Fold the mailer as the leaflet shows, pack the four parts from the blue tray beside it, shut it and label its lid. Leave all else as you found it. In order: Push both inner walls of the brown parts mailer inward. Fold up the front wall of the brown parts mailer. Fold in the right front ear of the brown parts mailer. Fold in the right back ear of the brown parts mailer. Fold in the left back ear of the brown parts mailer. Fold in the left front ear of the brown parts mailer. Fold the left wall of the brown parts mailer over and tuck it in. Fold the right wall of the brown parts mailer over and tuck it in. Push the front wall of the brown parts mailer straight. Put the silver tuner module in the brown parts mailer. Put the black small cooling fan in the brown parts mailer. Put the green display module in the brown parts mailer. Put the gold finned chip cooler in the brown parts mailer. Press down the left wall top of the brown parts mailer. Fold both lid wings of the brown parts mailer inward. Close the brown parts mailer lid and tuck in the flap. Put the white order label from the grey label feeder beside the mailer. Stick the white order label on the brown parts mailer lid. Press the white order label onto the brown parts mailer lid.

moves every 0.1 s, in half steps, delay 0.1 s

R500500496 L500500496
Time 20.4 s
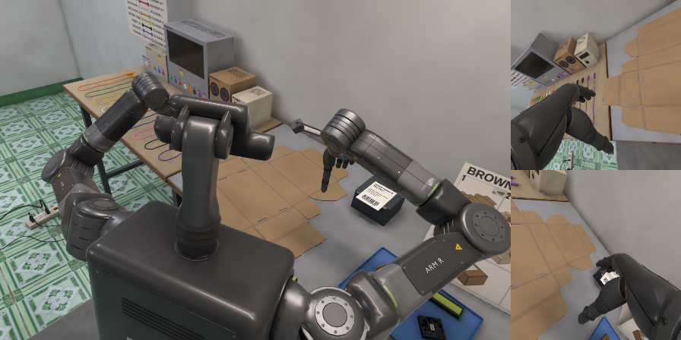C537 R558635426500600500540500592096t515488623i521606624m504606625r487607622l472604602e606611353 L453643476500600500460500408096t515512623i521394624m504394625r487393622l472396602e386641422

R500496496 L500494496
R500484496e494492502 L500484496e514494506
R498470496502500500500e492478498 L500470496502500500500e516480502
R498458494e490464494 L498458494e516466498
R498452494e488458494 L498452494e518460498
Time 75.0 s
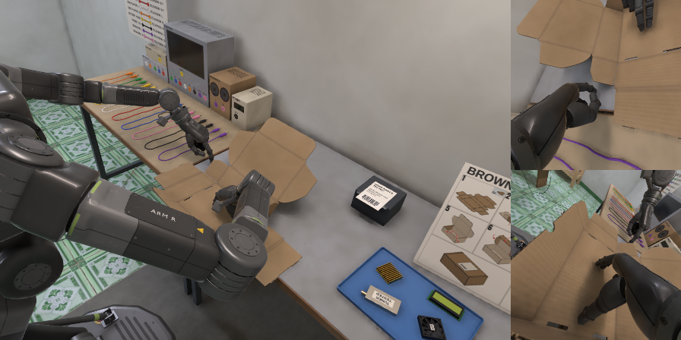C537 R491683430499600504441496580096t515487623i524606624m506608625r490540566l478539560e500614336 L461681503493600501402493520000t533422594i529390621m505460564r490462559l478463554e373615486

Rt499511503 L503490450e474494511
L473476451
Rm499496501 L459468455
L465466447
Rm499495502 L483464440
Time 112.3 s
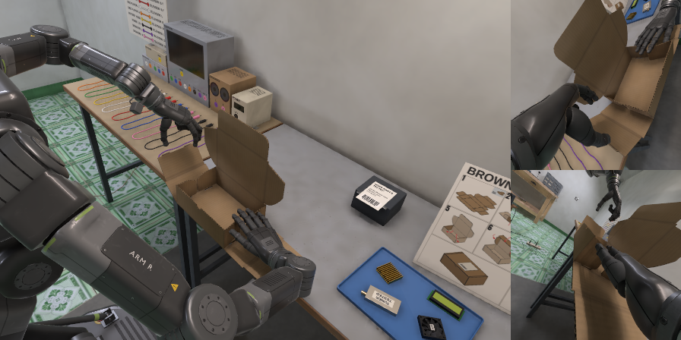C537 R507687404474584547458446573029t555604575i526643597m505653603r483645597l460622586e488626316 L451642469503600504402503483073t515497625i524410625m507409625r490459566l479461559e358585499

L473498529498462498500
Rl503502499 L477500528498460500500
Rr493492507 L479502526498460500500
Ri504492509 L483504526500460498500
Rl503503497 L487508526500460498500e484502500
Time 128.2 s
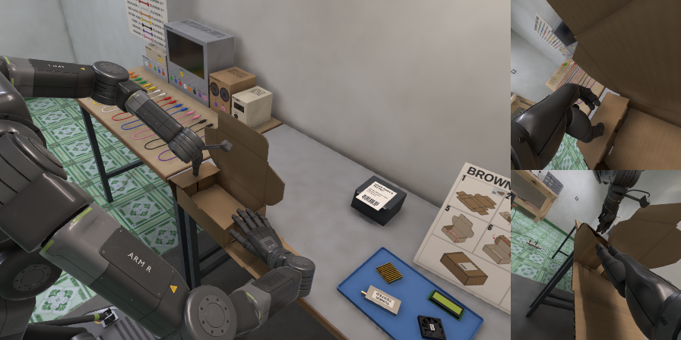C537 R507687404474585547457447573029t555604575i527642598m505653602r482644598l460623584e488626315 L464662462499599516514516402035t512475623i524425625m506425625r490460566l478461560e408600471

L494528502498502502500t507520502i500495500m500495500
Rl501492508 L486522500490504502500t507528501i500489500m500489500
Rr499498502 L478516496484506502500t507537499i500485500m500485500
Ri505494506 L476510490482508500500t503539497
L476506485478508500500t499538495
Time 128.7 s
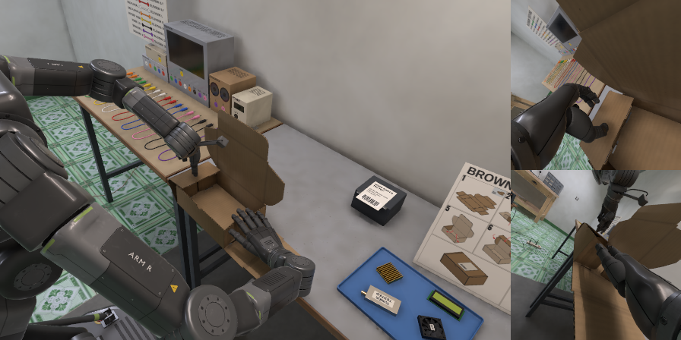C537 R507687404475585547457447573029t555604575i527642598m505653602r482645597l460624584e488626315 L462662463500600509512509401052t521482625i524415625m506415625r490460566l478461560e404600475

Rl501491509 L476502488476508500500t496524494
L484498498472506499500t495498500e449492541
Ri504494507 L490506506468506499500t495483504
Rl500491509 L498514510466504501500t497481504
L500516510464504501500t498487502
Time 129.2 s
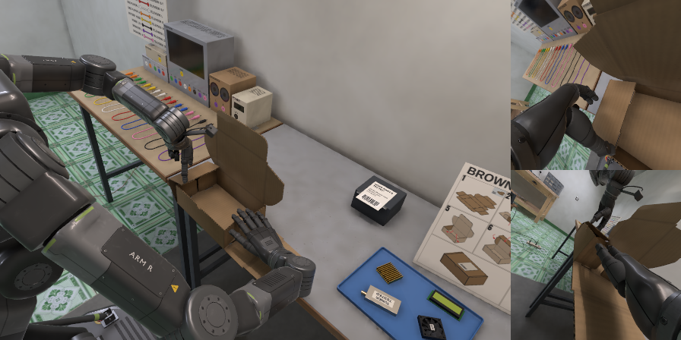C537 R507687404474584547457447573030t555604575i527643597m505653602r483644598l461624584e488626315 L456663460501599485506485401086t517511622i524409625m506409625r490460566l478461560e394599483

Rr497498502 L504516506466502499500
Rl500491509 L510514500470502497500t500497500
L516512488478500498500
Rl499490509 L522508480488498500500
L527506471496498500500
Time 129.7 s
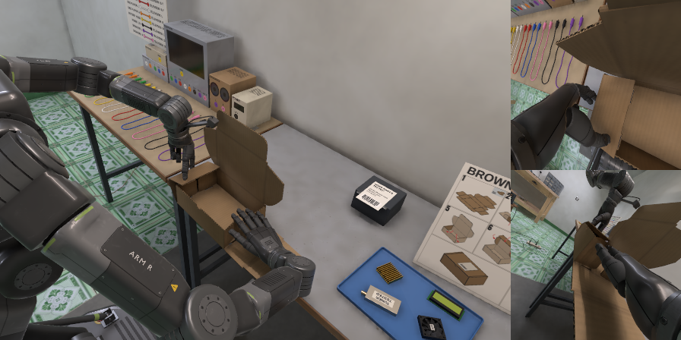C537 R507687404474584547457446572030t555604575i527644596m505653602r483644598l461623585e488626315 L457666460502591459504459409073t515497624i524409625m506409625r490460566l478461560e387602486

Rl499490510 L527506471500498500500
Ri504492508 L525508473504498500500
L523508476504496500500
L518506480
Rl499491509 L510504490i500502500
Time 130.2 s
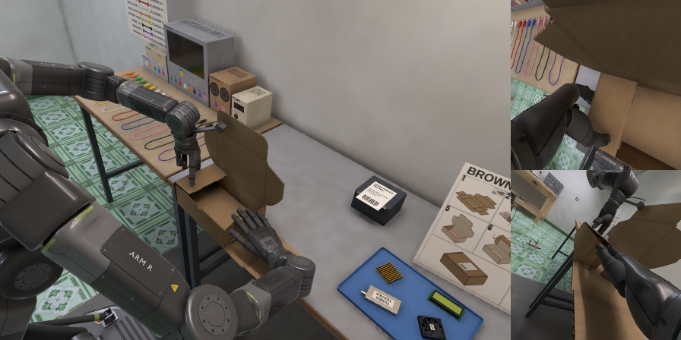C537 R507687404474584547457446572030t555604575i527643597m505653602r482644598l460623585e488626315 L463667453503591459506459409074t515497624i524408625m506409625r490460566l478461560e394604481

Rr498499502
Rl499491508 Li500503501
Rr498499501l499490509 Li501503501
Rr498498502
L504504496502500500500t500496500i501501500m500503500e494494506
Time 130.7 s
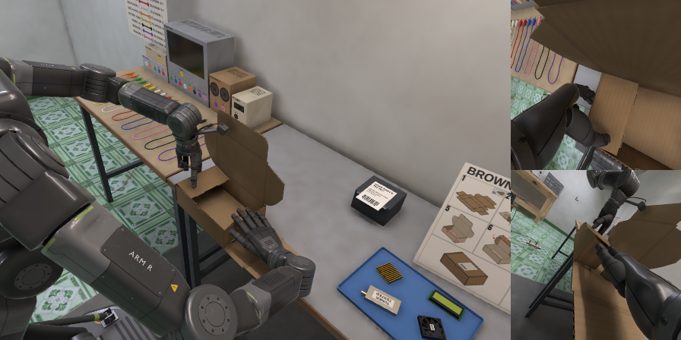C537 R507687404474584547457446572029t555604575i527643597m505653602r482645597l460623585e488626315 L464667453503591459507459409074t515497624i523408625m506409625r490460566l478461560e395604480

Ri504493507l500498501 L504506494512494502500t500494500m500505500
Rl501506494 L504508490522488502500i500499500m500505500
Ri504492509r498496505l501508493 L506512492528486503500t500495500m500505500
Rr498495506 L506512496526486503500t500495500m500505500
Ri504491510 L506512498526492505500t500495500m500505500
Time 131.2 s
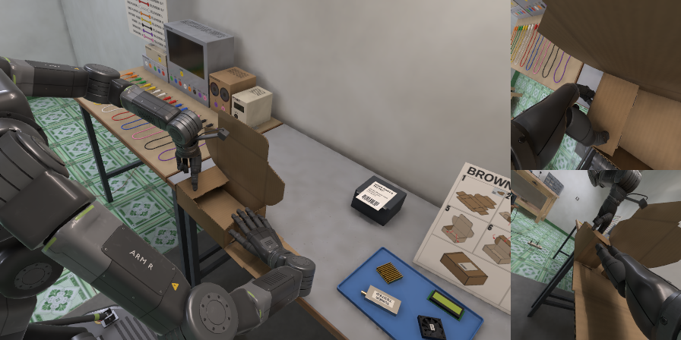C537 R507687404474585546457447573030t555604575i527645595m505653602r482648594l460619589e488626316 L465669452504596471513471405066t515492624i524407625m506415625r490460566l478461560e399604477

Rr498493508l500503497 L504512500526496505500t500501500m500505500
Rr497493508 L502512500528500505500m500505500
Rr497493508l501502497 L502512500528500503500m500505500
Ri504490511r497492508l501503496 L504512500530500505500m500505500
Ri504489511r497492509l501504495 L504512500532500505500m500505500
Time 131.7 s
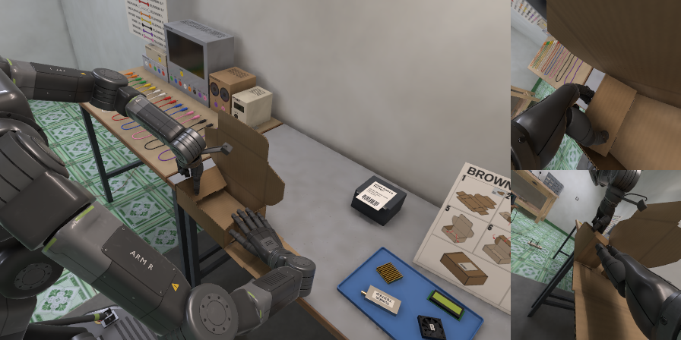C537 R507687404474585546457447573031t555604575i527645595m505653602r483647595l460622586e488626316 L465671453501600495518494402061t514491624i524407625m506423625r490460566l478461560e406605470

Rl501503497 L502508502524500506500m500505500
Ri503489511r497492508 L500506502514500504500m500505500
Ri503489511r497492509 L502504506510500502500m500505500e500494504
Rr497492509l501500500 L502504506508500500500m500505500
Rl501499500 L502502506m500505500
